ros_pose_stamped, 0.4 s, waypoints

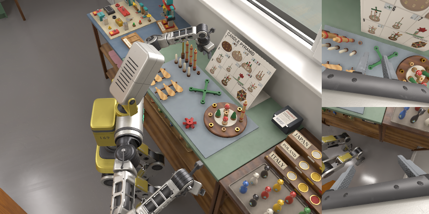R 303 -334 291, 17 30 -94, 87 -50 0, 110. L 470 513 241, 22 15 -97, 57 -82 0, 34. Base. Camera 225 -881 1508, -2 62 -78, 100 -1 -4
right_pose: {position: {x: 0.3034, y: -0.3345, z: 0.2905}, orientation: {x: -0.854, y: -0.492, z: -0.149, w: 0.087}}
right_gripper: {position: 0.1100}
left_pose: {position: {x: 0.4704, y: 0.5130, z: 0.2408}, orientation: {x: -0.946, y: -0.297, z: -0.127, w: 0.038}}
left_gripper: {position: 0.0336}
base: {forward: 0.0000, left: 0.0000, turn_left: 0.000}

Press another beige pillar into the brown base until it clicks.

right_pose: {position: {x: 0.3035, y: -0.3345, z: 0.2904}, orientation: {x: -0.854, y: -0.491, z: -0.149, w: 0.087}}
left_pose: {position: {x: 0.4132, y: 0.6248, z: 0.2193}, orientation: {x: -0.905, y: -0.404, z: -0.120, w: 0.055}}
